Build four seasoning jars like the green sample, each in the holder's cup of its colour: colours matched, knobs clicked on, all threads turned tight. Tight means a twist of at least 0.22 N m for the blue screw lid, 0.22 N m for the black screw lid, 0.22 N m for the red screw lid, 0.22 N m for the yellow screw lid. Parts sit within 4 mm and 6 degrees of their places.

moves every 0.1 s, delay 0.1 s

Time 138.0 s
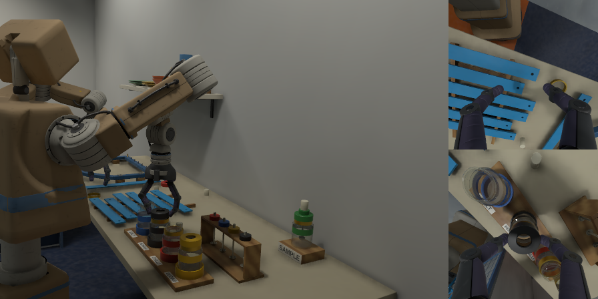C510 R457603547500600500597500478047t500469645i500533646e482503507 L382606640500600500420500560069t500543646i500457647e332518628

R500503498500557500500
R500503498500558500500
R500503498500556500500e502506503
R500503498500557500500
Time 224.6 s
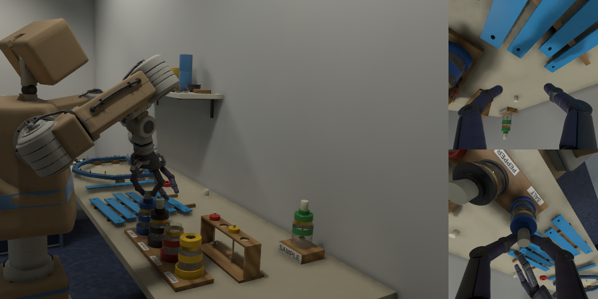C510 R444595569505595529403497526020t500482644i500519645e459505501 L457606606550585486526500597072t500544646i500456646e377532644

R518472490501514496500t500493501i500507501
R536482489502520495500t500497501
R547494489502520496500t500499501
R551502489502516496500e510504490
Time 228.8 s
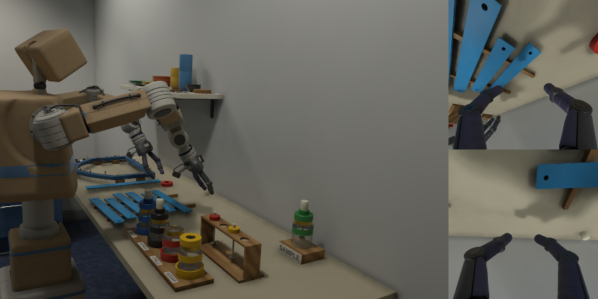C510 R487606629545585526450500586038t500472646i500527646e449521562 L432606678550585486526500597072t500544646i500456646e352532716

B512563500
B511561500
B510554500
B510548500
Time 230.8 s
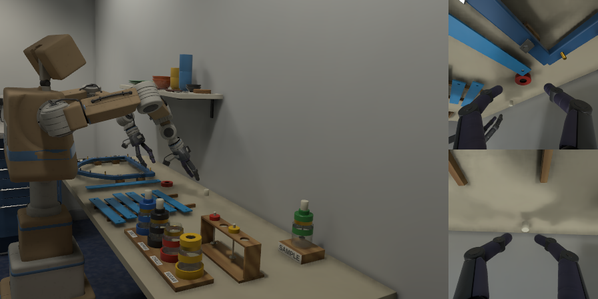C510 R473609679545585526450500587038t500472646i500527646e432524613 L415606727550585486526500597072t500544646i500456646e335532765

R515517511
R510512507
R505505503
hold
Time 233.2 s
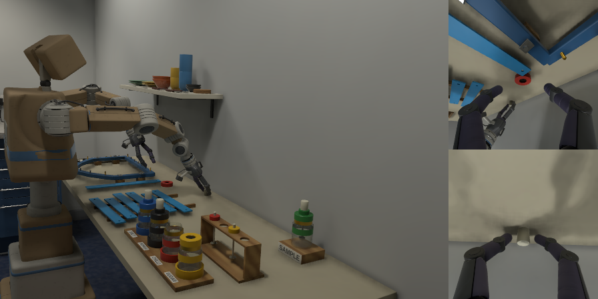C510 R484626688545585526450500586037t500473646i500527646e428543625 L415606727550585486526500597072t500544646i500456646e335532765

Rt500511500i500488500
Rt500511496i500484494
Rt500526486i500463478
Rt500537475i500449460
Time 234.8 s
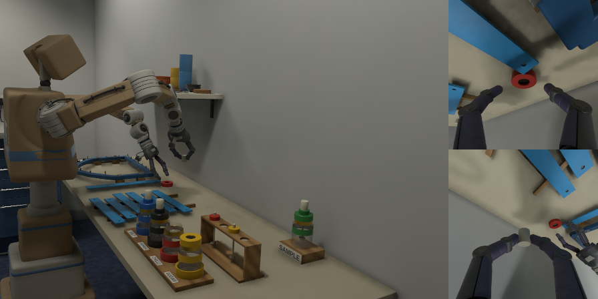C510 R461585672515585550404500529015t500486645i500517646e435513586 L432620722550585486526500597072t500544646i500456646e350541754

hold
hold
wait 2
R498498501
L498498501
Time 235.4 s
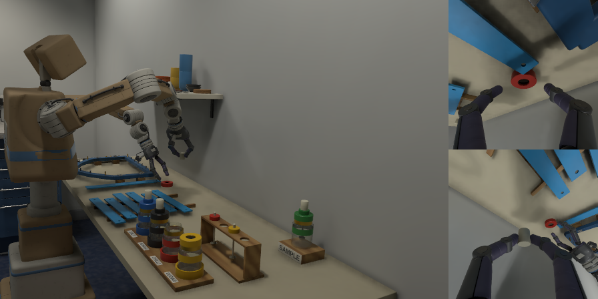C510 R460584672514585551403500526015t500486645i500517646e435512583 L432620722550585486526500597072t500544646i500456646e350541754

hold
R499499500
hold
hold
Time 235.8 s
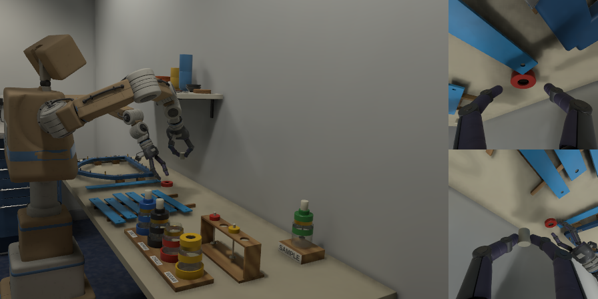C510 R460584672514585551403500526015t500486645i500517646e435512584 L432620722550585486526500597072t500544646i500456646e350541755

L504507498
L508515497500499500500
L510517496
L508514497
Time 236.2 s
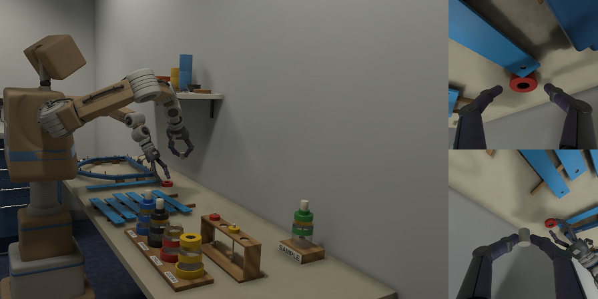C510 R460584672514585551403500526015t500486645i500517646e435512584 L434624721550586487525500597072t500544646i500456646e352543753

L504507498
L500502499
hold
hold
Lt500494500i500506500
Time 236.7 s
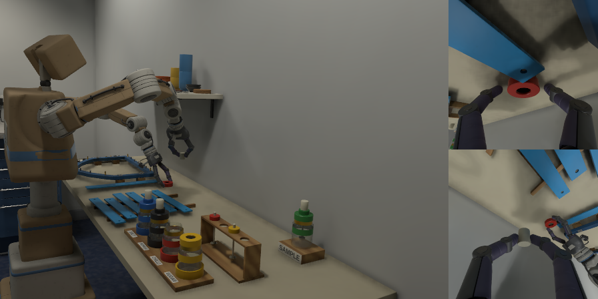C510 R460584672514585551403500526015t500486645i500517646e435512584 L436627721550585487525500597072t500544646i500456646e354546750

Lt500488500i500512500
Lt500488500i500512500
Lt500493500i500507500
Lt500487497i500519496
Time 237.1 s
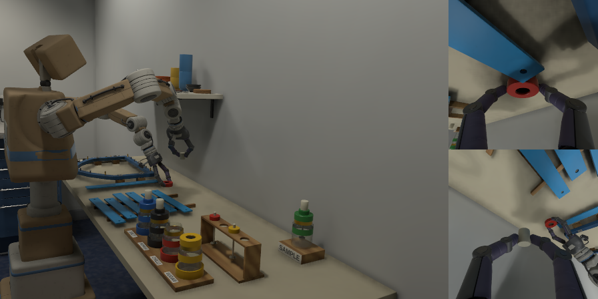C510 R460584672514585551403500526015t500486645i500517646e435512584 L436627721550585487525500597052t500534646i500465646e354546750

Lt500470489i500544482
Lt500456478i500560463
Lt500456477i500560461
L499496500t500455476i500562459
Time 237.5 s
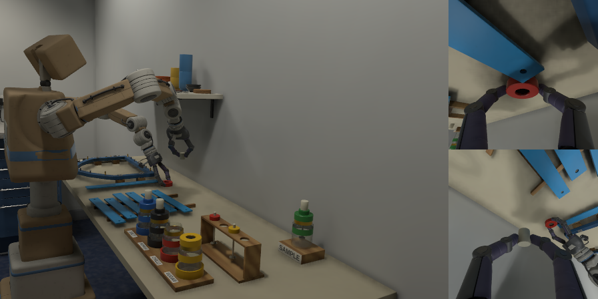C510 R460584672514585551403500526015t500486645i500517646e435512584 L436627721550585487525500597047t500531645i500467646e354546750

L502482499t500456477
L505466498500498500500
L505454498500492500500
L501449497500486501500e505469491
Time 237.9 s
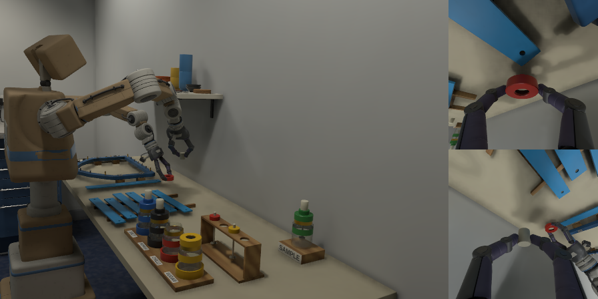C510 R460584672514585551403500526015t500486645i500517646e435512584 L438618720551585488522500597047t500530645i500466646e354542750

L485454490500483501500e501468494
L468460481500483501500
L457469476500486501500
L455472475500489500500
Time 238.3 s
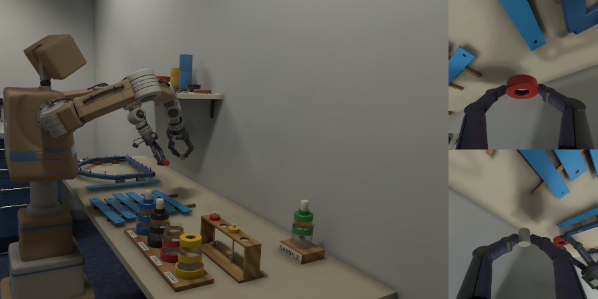C510 R460584672514585551403500526015t500486645i500517646e435512584 L430600715552586500499501600047t500530645i500466646e354530749

L458477477500491500500e498471490
L465482480500493500500e498466485
L477490488e499478488
L490497496
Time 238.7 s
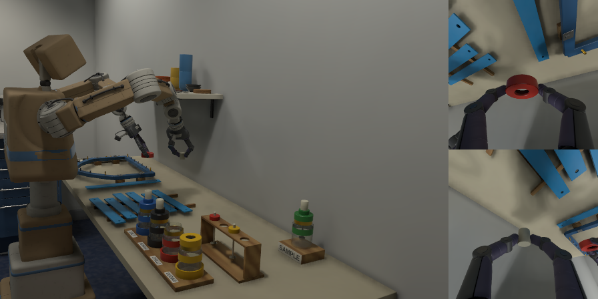C510 R460584672514585551403500526015t500486645i500517646e435512584 L415591706553585506487500599047t500530645i500466646e352517745

L497500500500500501500
L499500500500500501500
hold
hold
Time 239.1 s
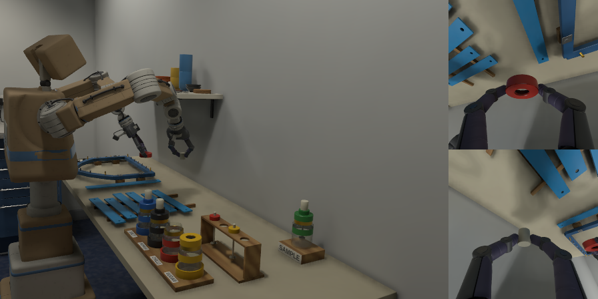C510 R460584672514585551403500526015t500486645i500517646e435512584 L414591706552585507487500599047t500530645i500466646e352515744

hold
hold
L498499500
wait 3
B500496499
B500490497
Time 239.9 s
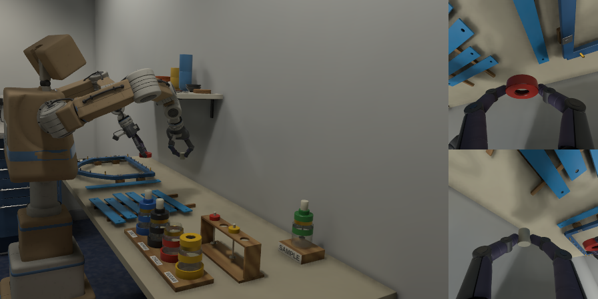C510 R460584672514585551403500526015t500486645i500517646e435512584 L414591706551585507487500599047t500530645i500466646e352516744

L499499499 B500483494
B500476491
B500468488
B500461486
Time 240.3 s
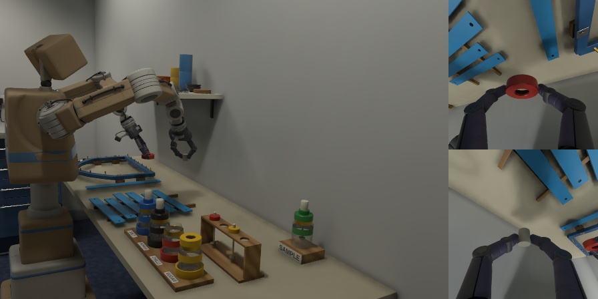C510 R464584663515585550404500528015t500486645i500517646e437512576 L419591697552585505489501599047t500530645i500466646e357516738

B500455484
B500449482
B499444480
B499440479
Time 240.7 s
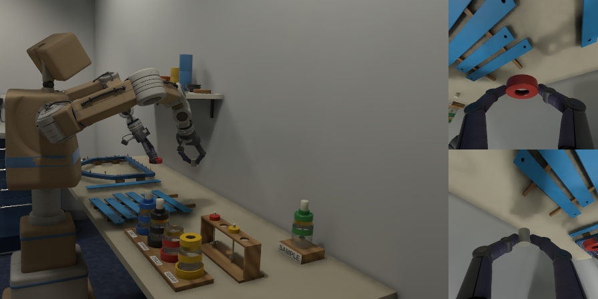C510 R475584638517585550406500533015t500486645i500517646e444512555 L432591675552585503494500600047t500530645i500466646e371516720

B499436477
B499433476
B499430475
B499426474
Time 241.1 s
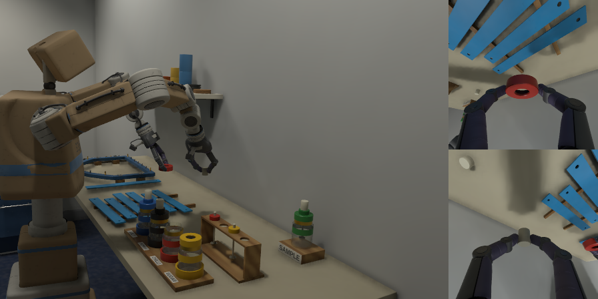C510 R488584604521585548408500539015t500486645i500517646e450512524 L447591644552585499501500600047t500530645i500466646e389516694

B499425474
B499425474
Rt500534479i500450461 B499426474
B499429474
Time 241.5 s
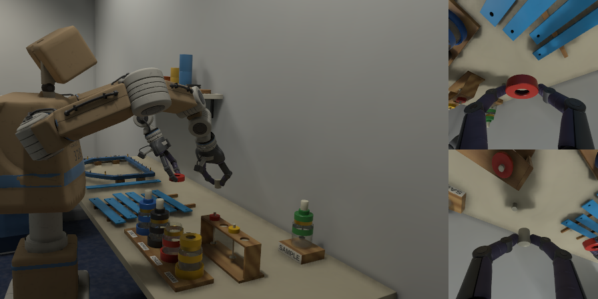C510 R500584563524585547411500546015t500486645i500517646e456512487 L463591606552586495508500600047t500530645i500466646e408516661

B498431475
B498432476
B499437478
B500439478
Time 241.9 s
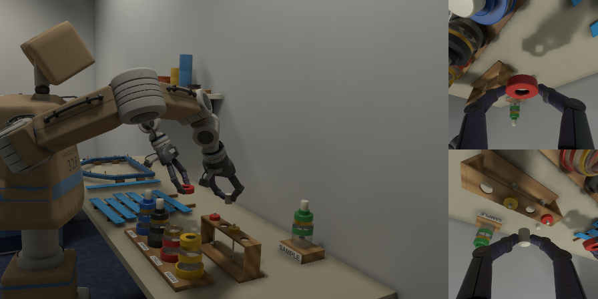C510 R508584525528585545415500553015t500486645i500517646e459512452 L473591570551586492516500599047t500530645i500466646e423516629

B500445480
B499449482
B499456485
B500461486
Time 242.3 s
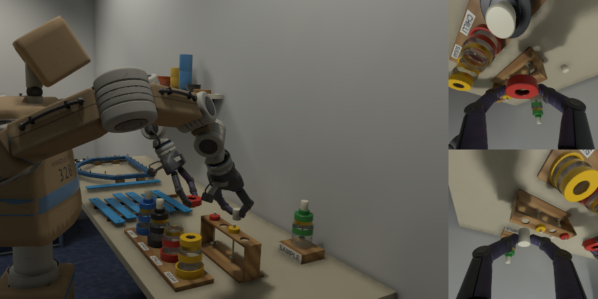C510 R512584495530585543418500557015t500486645i500517646e459512424 L481592542551586489521500598047t500530645i500466646e434516602

B500469489
B500477492
B500483494
B500491497
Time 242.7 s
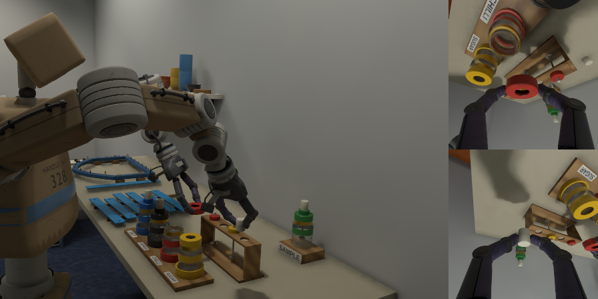C510 R514584479531585543420500560015t500486645i500517646e459512407 L484591527550586487524500597047t500530645i500466646e440516587

hold
Lt500457478i500562458
hold
hold
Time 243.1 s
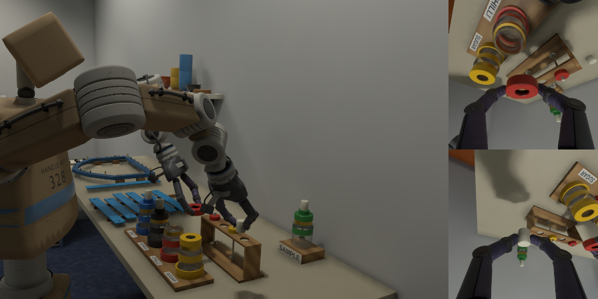C510 R514584477532585542420500560015t500486645i500517646e458512404 L484591525550585487524500597047t500530645i500467646e441516584

hold
hold
hold
L480499500e496489498
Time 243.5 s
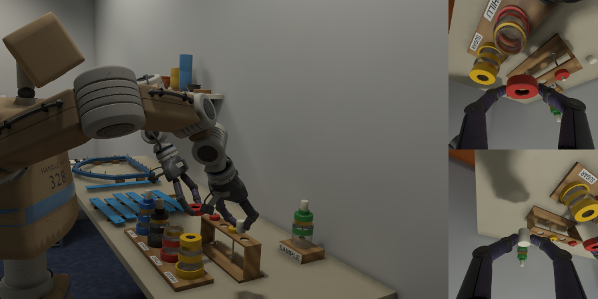C510 R514584477532585542420500560015t500486645i500517646e458512404 L484591525550586487525500597047t500530645i500467646e441516584

L462502499499500500500e494484496
L462510499
L473518500499501501500
Rt500533480 L486515500
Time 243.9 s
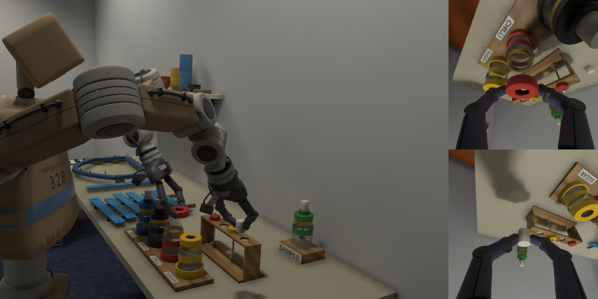C510 R514584477532585542420500560015t500486645i500517646e458512404 L472595524550585486525501597047t500530645i500467646e440511582

hold
hold
hold
L498501500
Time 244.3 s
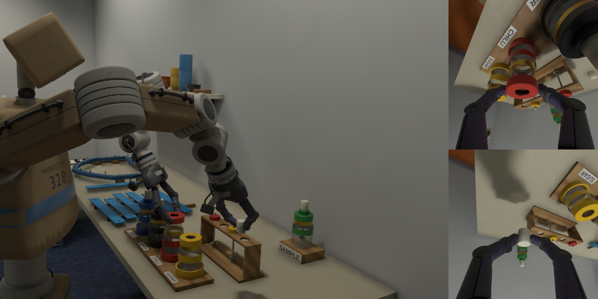C510 R514584477532585542420500560015t500486645i500517646e458512404 L470598524550586485525502597047t500530645i500467646e441514581

L498504500
L498506501
L498507501
L499508500
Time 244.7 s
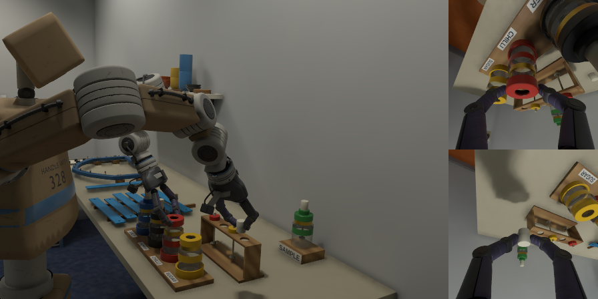C510 R514584477532585542420500560015t500486645i500517646e458512404 L469600524549586485525502597047t500530645i500467646e441515581

L499508500
L498505500
L498501501
hold
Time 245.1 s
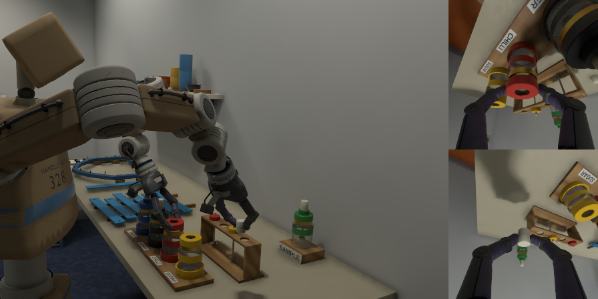C510 R514584477532585542420500560015t500486645i500517646e458512404 L470602524550585485525502597047t500530645i500467646e442518580

L498501500500500500500
hold
hold
L498499501t500466486i500552473
L498497501t500488497i500521495
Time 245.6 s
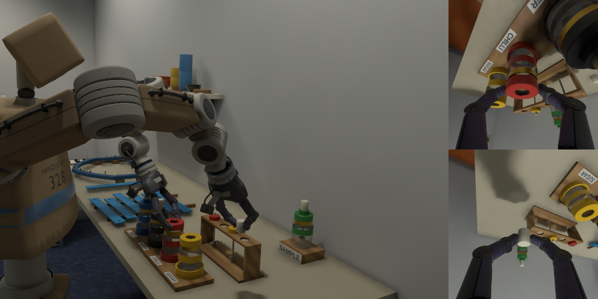C510 R514584477532585542420500560015t500486645i500517646e458512404 L470602524550585485525502597047t500530645i500467646e442518580

L499497500t500501500i500499500
L499497500499498500500t500503500i500497500
L499497500496492504500t500504500i500496500
L499497500493483510500t500507500i500495500
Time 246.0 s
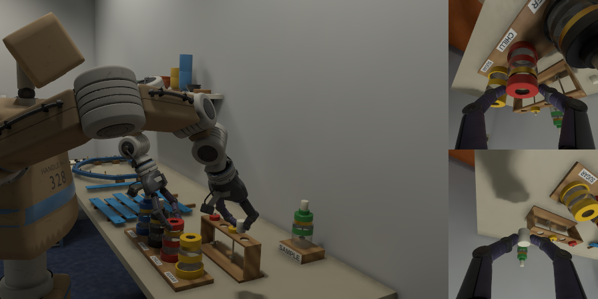C510 R514584477532585542420500560015t500486645i500517646e458512404 L470602524549586485523503597054t500534645i500464646e442517580

L500497500491473515500t500507501
L500498500490466518500t500504501i500498501e500498497
L500498499490462519500e499493493
L500497499492460519500
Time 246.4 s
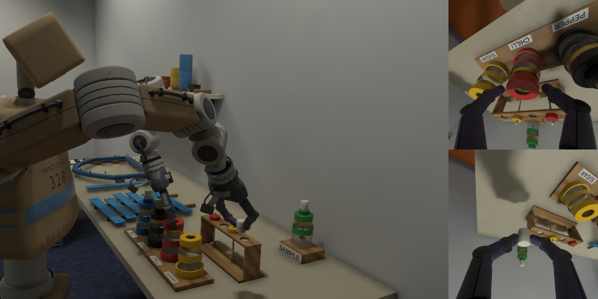C510 R514584477532585542420500560015t500486645i500517646e458512404 L470602524534594491479517596065t500541646i500460647e442517580

L500497499494459518500e500495486
L500498500496459517500e500496483
L501498500499462515500
L500498500500466514500e501499480
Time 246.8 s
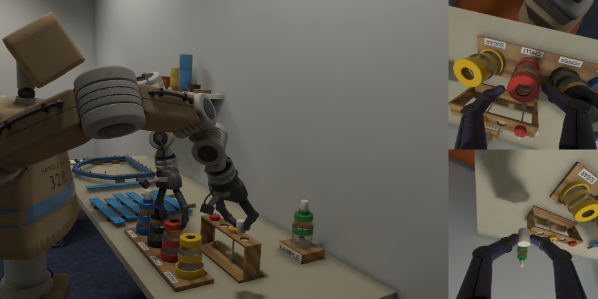C510 R514584477532585542420500560015t500486645i500517646e458512404 L470601524513599497425512565064t500541646i500460647e442514574

L499498500501475510500
L499498501501485505500
L499499501501493502500
hold
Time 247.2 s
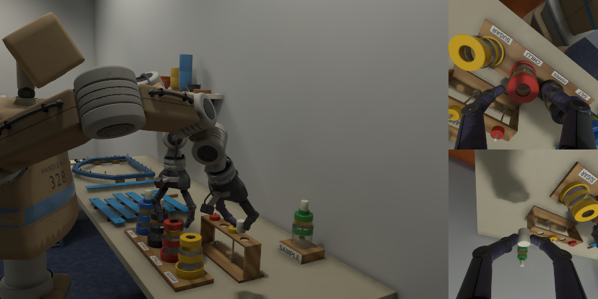C510 R514584477532585542420500560015t500486645i500517646e458512404 L470601524500600500407500537064t500540646i500460647e443514569

hold
hold
Lt500488500i500512499
hold
Lt500496499i500507499
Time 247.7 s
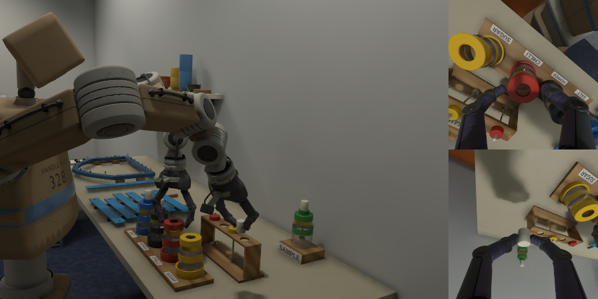C510 R514584477532585542420500560015t500486645i500517646e458512404 L470601524500600500407500536053t500535646i500465647e443514568

Lt500482495i500528492
Lt500465486i500550476
Lt500455477i500560461
L498500501500506500500
L498501501500516500500t500454477i500560460
L498503501500530500500t500456478i500560461
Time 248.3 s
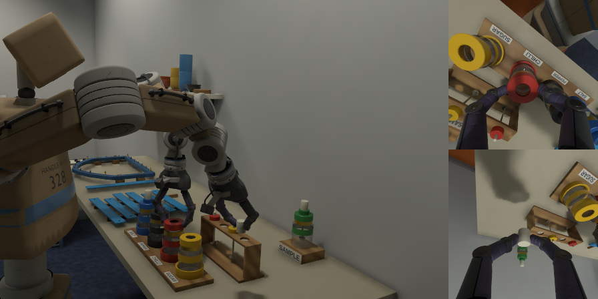C510 R514584477532585542420500560015t500486645i500517646e458512404 L470601524500600500408500539047t500531645i500468646e443514568

L498504501500545500500i500560462e498495496
L498504501500554500500e496491495
L498504501500556500500t500457479i500559463e496492494
L498504501500557500500e497494493
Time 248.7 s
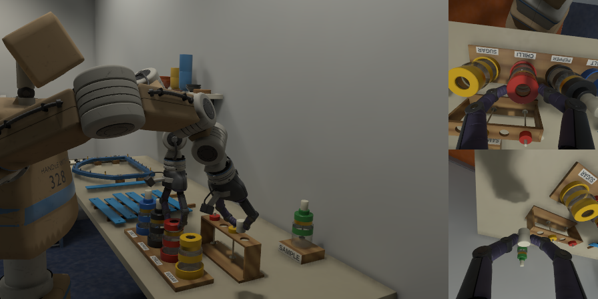C510 R514584477532585542420500560015t500486645i500517646e458512404 L470602524501600500445500584047t500531645i500467646e441511567

L498504500501558501500e497494492
L498504500501556500500e497494491
L498504500500557500500e496493492
L497504501500557500500e496494492
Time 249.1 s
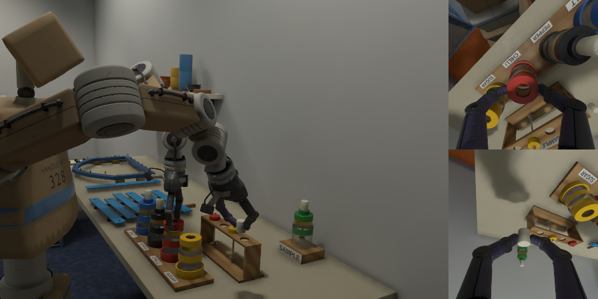C510 R514584477532585542420500560015t500486645i500517646e458512404 L470602524501600500524500597047t500532645i500468646e439507565

L497504501501557500500e496494491
L498504501501557500500e496495490
L498504501501558500500e498498493
L497504501500557500500e501502497
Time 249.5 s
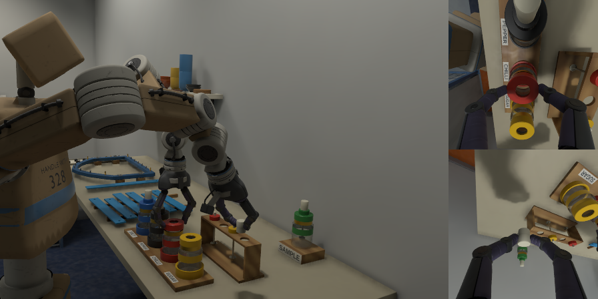C510 R514584477532585542420500560015t500486645i500517646e458512404 L470602524500600500588500548047t500531645i500468646e437503562

L497504501500558500500e502504498
L498504501500557500500e503505499
L498504501501558500500e502503497
L497504501500557500500e502503498
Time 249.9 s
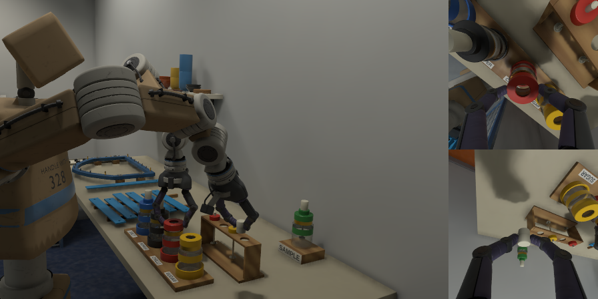C510 R514584477532585542420500560015t500486645i500517646e458512404 L470602524500600500595500469047t500532645i500468646e436502561

L497504502500557500500e503505501
L498504502500556500500e502504500
L498504502500557500500e502504499
L498504502500557500500e502504499
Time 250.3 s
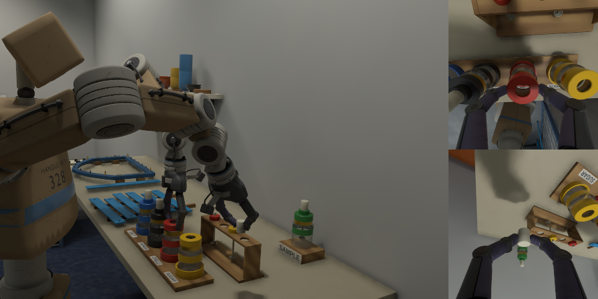C510 R514584477532585542420500560015t500486645i500517646e458512404 L470602524500600500541500409047t500532645i500468646e436502561

L498504502500557500500e503504500
L498504502500556500500e503504500
L498504502500556500500e503504500
L498504502500558500500e502504499
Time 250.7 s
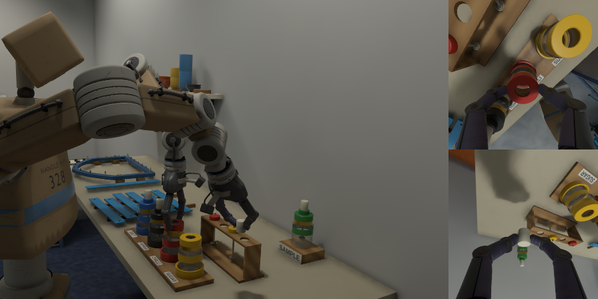C510 R514584477532585542420500560015t500486645i500517646e458512405 L470602523500600500461500408047t500532645i500468646e437502561

L498504501500557500500
L498504501500544500500
L498504502500523500500
L499504502500507501500
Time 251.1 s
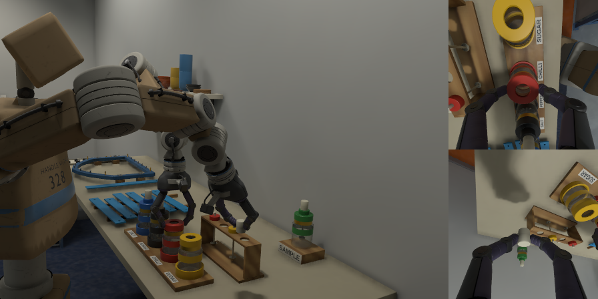C510 R514584477532585542420500560015t500486645i500517646e458512405 L470602523501600500408501460047t500531645i500468646e436501560

hold
hold
L498504501500500500500
hold
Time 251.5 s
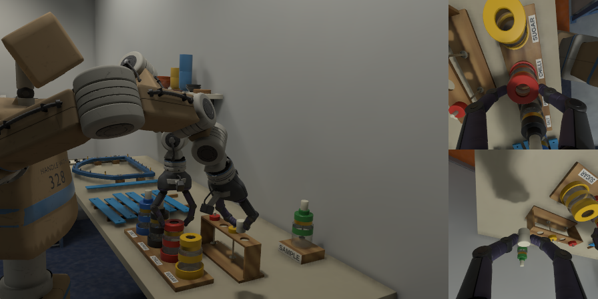C510 R514584477532585542420500560015t500486645i500517646e458512405 L470602523500600500406500466047t500531645i500468646e435501559

hold
L499500502t500476493i500535488
L498498502500499500500t500499500i500501501
L498498501500493500500t500502500i500498500
Rt500533481i500450460 L498499501500485500500t500504500i500497500
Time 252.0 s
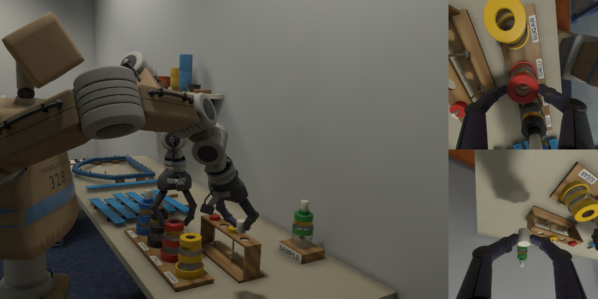C510 R514584477532585542420500560015t500486645i500517646e458512404 L470602524500600500406500465049t500532645i500466646e435501560

L499500501500469500500t500506500i500495500
L499500501500453500500t500507501i500495500
L499499501499446500500t500504501
L499499501499446500500i500499500
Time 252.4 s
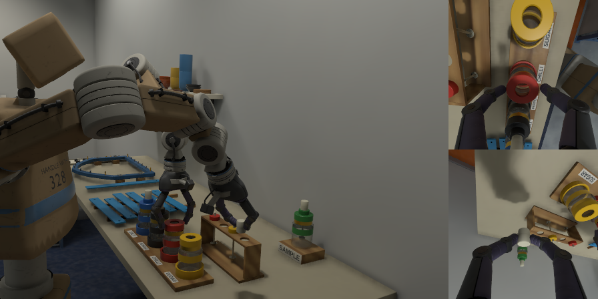C510 R514584477532585542420500560015t500485645i500517646e458512404 L470602524500600500430500429061t500539645i500461647e437503561

Rt500532481i500451461 L499499501500445500500
L499499501500445500500
L498499500500445500500
L498499501500445500500
